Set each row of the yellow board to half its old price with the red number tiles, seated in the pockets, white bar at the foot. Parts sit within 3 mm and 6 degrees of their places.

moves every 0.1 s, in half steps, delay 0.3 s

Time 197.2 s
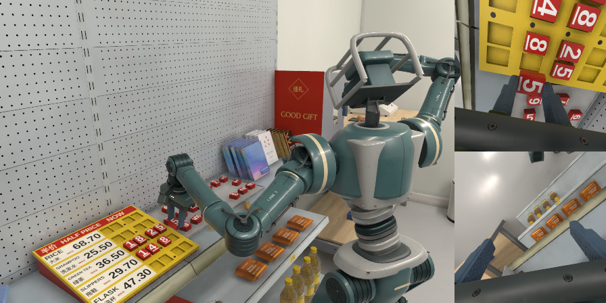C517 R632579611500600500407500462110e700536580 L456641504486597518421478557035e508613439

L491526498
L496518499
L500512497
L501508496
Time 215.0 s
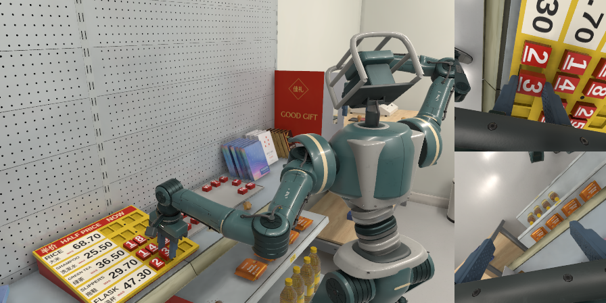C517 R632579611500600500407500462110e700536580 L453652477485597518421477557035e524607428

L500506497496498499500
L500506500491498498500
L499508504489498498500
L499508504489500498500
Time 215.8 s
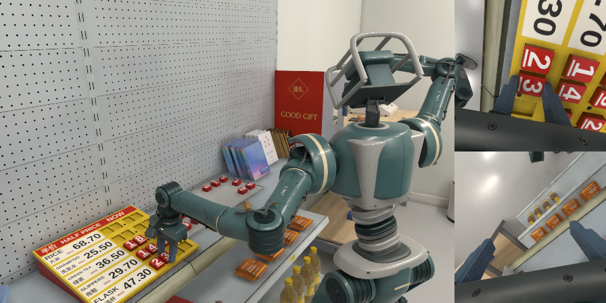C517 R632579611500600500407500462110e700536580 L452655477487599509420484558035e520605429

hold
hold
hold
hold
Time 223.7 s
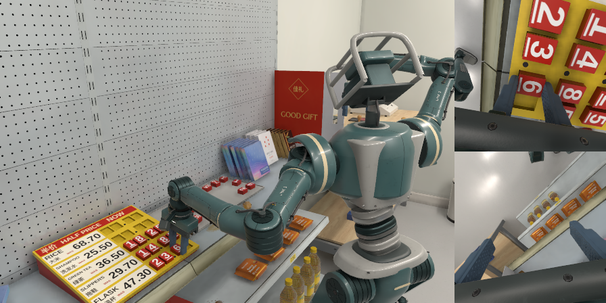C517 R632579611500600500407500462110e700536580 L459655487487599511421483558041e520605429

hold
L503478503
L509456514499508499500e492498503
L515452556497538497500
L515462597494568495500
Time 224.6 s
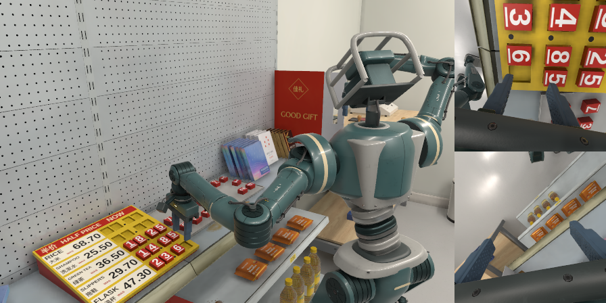C517 R632579611500600500407500462110e700536580 L462645502494599511446488583050e506601437

L510512603490588502500e431472589
L510518597492578503500
L509516577495556503500
L506512553499532501500
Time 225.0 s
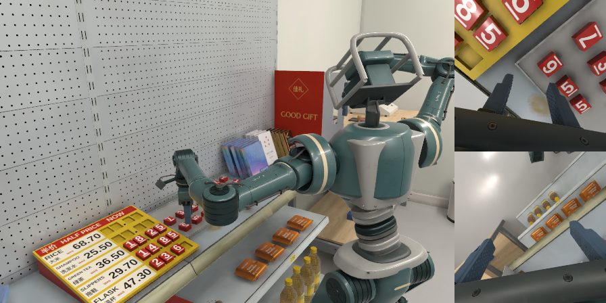C517 R632579611500600500407500462110e700536580 L465646525501600504513496599050e489595455

L501508525500514500500
hold
L500500500
hold
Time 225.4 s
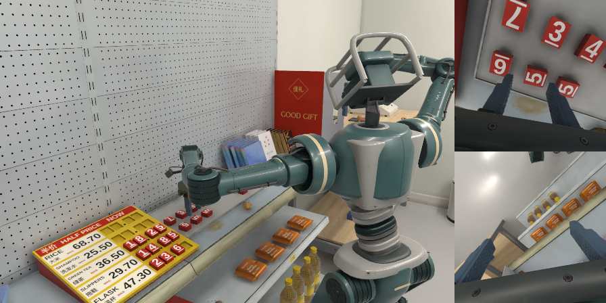C517 R632579611500600500407500462110e700536580 L467649540500600500548500587050e483592467

L500502500
L506516500
L511530499
L508534500
L503532500501500501493
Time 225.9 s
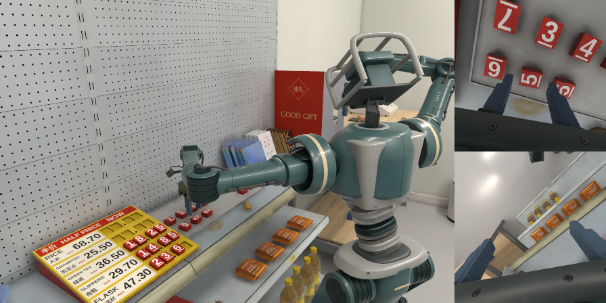C517 R632579611500600500407500462110e700536580 L467650540500600500549500587050e483592467

L501522499
L500510500
hold
hold
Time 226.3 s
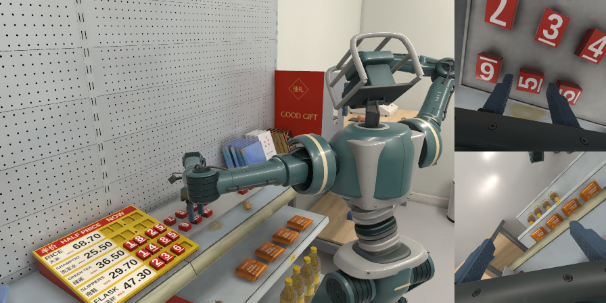C517 R632579611500600500407500462110e700536580 L468657540500600500549500587043e483592467

L500500500500500500482
hold
hold
hold
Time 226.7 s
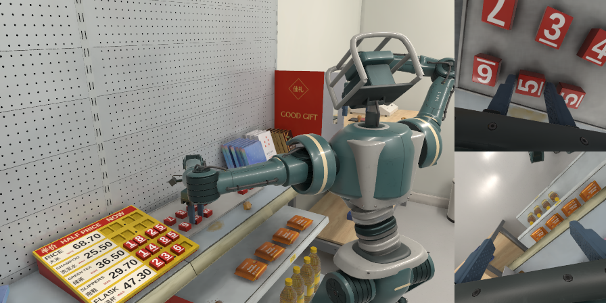C517 R632579611500600500407500462110e700536580 L468658540500600501549500587038e483592467

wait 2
L501478493
L499456480497506500500
L496452448495536503500
L492456415490568505500e535518440
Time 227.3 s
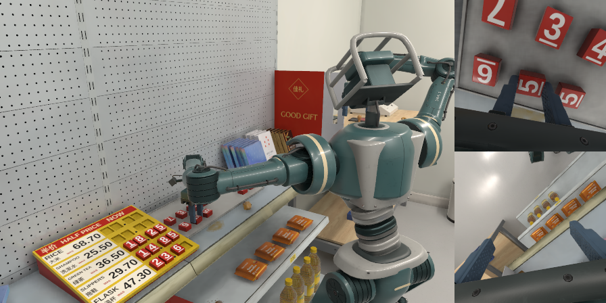C517 R632579611500600500407500462110e700536580 L468657539500600500549500587035e484592466

L490466406488586508500e541520430
L491476414489590509500e544516435
L492482418488592511500e550514435
L491484420491592513500e560512433
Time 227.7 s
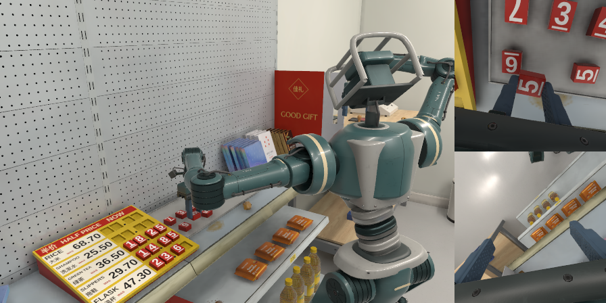C517 R632579611500600500407500462110e700536580 L467647526496600497576505565035e490595454

L490486421494592513500e571514429
L491490423496588513500e580518435
L493496427498578511500e583516440
L493500432499564510500e578512452
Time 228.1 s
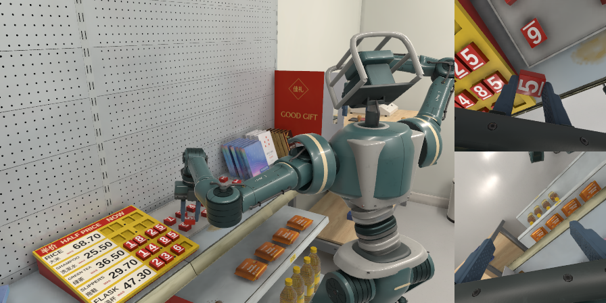C517 R632579611500600500407500462110e700536580 L465643508485599497599516501035e503598439

L496504448500544506500e559508467
L497508465500526503500e539508481
L498506482500514503500
hold
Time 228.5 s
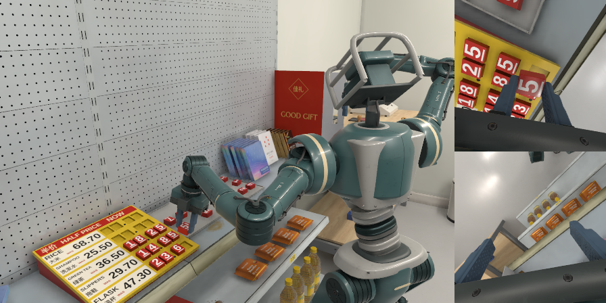C517 R632579611500600500407500462110e700536580 L464642494478597506585522453035e517601430

hold
hold
L502516510499500499500
L505530518497500497500
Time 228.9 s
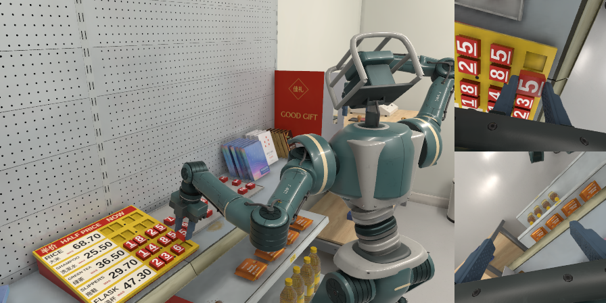C517 R632579611500600500407500462110e700536580 L464643489477597509578524443035e523602427

L504536520
L501534514
L502526507
L500518503e500510503
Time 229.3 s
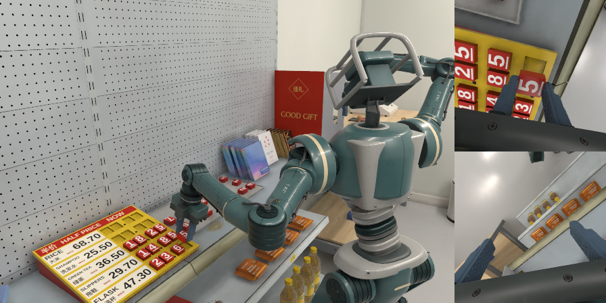C517 R632579611500600500407500462110e700536580 L464647492478597508579522442035e520601428

L501510501e500508503
L504506501
L503506500501500496500
L499508501502500491500
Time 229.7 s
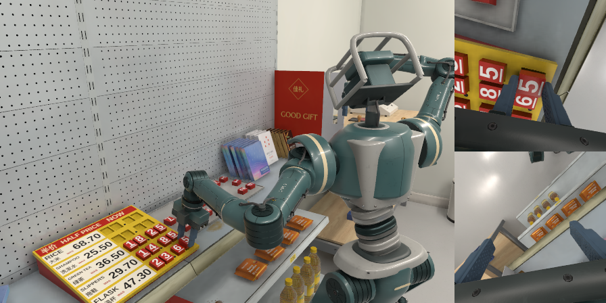C517 R632578611500600500407500462110e700535580 L464653494478597508579522442035e520602428

L497508503501502487500
L496506502502502489500
L499504501501500493500
hold
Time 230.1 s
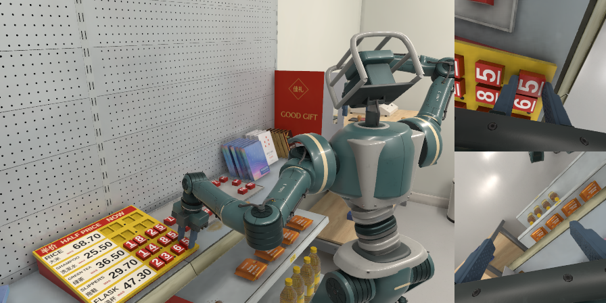C517 R632579611500600500407500462110e700536580 L465654494482598509580519443035e518602429

L500500500500500500500
hold
L500500500500500500515
hold
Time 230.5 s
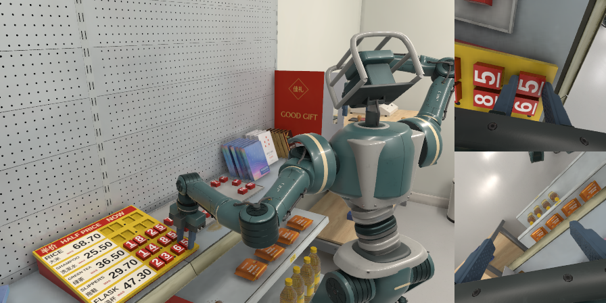C517 R632579611500600500407500462110e700536580 L464655494487599509580516442035e517602430

hold
hold
hold
hold
L501482501
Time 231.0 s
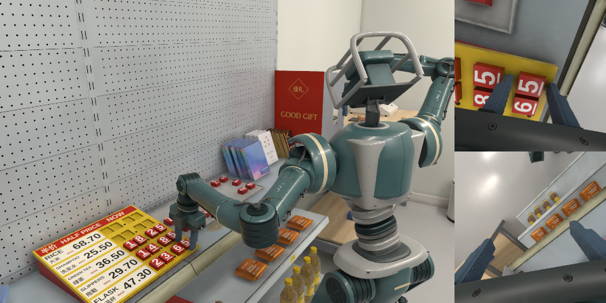C517 R632579611500600500407500462110e700536580 L464655494487599509580516442050e517602430

L505462510
L508458548499500499500e462496522
L511464590498502496500e428490545
L509476616497502495500e406482569
L510488621495500493500e404480583
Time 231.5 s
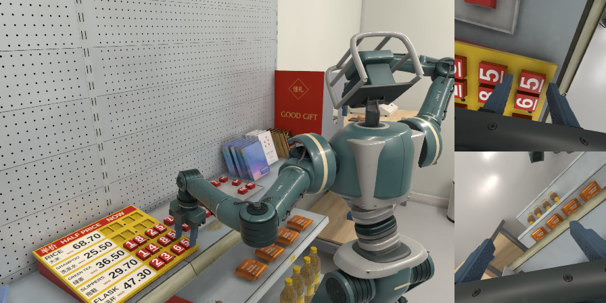C517 R632579611500600500407500462110e700536580 L465649496487599509580516442050e514601432

L508494623495502493500e409478596
L508500623495502493500
L507504624497502495500
L507506624497502495500
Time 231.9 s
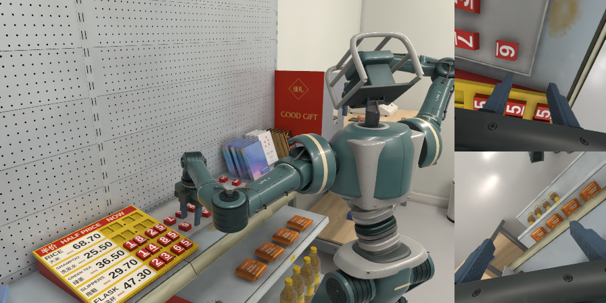C517 R632579611500600500407500462110e700536580 L467645521491599506580511441050e493596450

L508508623497502495500
L508512623497502495500
L508514614496502496500
L506514602497500497500
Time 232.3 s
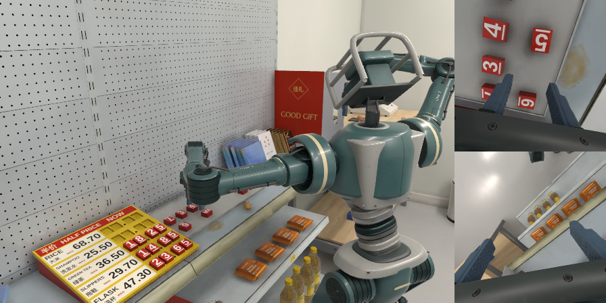C517 R632579611500600500407500462110e700536580 L468646548496600502580505440050e480590476

L503510575500500497500
L501508547e501492549
L500504521
hold
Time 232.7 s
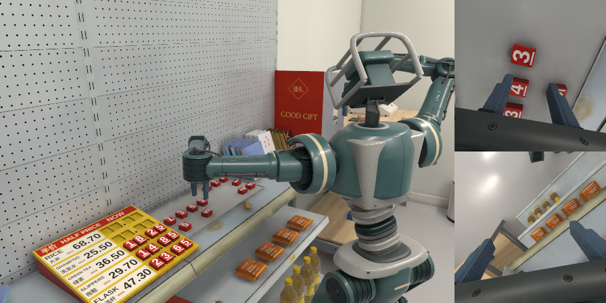C517 R632579611500600500407500462110e700536580 L470649569499600499580501439050e477588496

hold
L500500500
L500504500
L500516497
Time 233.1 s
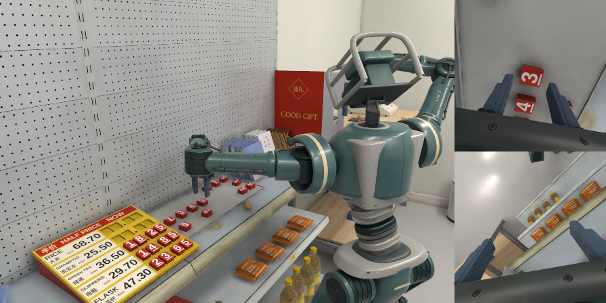C517 R632579611500600500407500462110e700536580 L470650576499600499579500439050e478587502

L500530494501502499500
L500534494
L500532497500500500493
L500520500
